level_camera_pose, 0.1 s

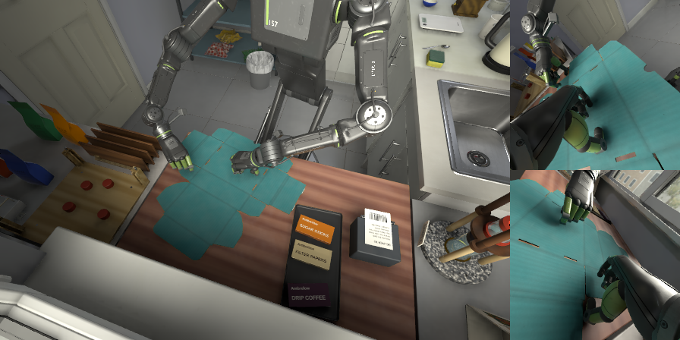R -272 767 529, 12 98 -16, 61 -20 -77, 29, tips 16 16 107, 16 78 108, 6 44 74, -10 40 66, -22 39 60. L -47 770 511, -3 100 0, 89 3 -45, 28, tips 17 -17 107, 16 -77 108, 6 -44 74, -10 -40 66, -21 -39 60. Base. Camera 770, -1 83 55, 100 1 0
R432692382512598484561480423029t500500500i500500500m500500500r500500500l500500500 L488693378497600500589503455028t500500500i500500500m500500500r500500500l500500500 B500500500

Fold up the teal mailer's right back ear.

R434693381511598484561480423029r500500501l500501500 L489696378497600501589503455029t499501501m499500500r500500501
